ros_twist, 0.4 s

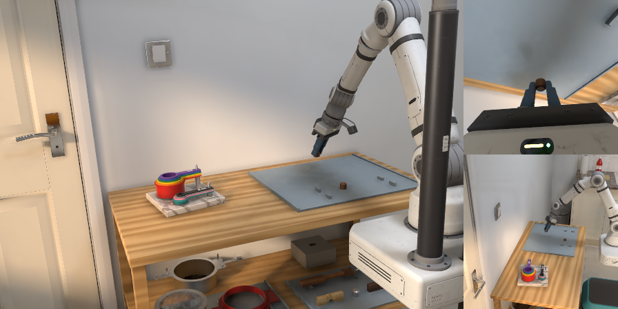R 619 28 96, 37 21 -90, -49 87 0, 21. Base. Camera -833 854 571, 91 -32 -27, -34 -94 -6

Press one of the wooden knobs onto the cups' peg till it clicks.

twist: {linear: {x: 0.021, y: 0.216, z: 0.067}, angular: {x: -0.01, y: 0.00, z: 0.08}}
gripper: {position: 0.011}
cmd_vel: {linear: {x: 0.000, y: 0.000}, angular: {z: 0.000}}
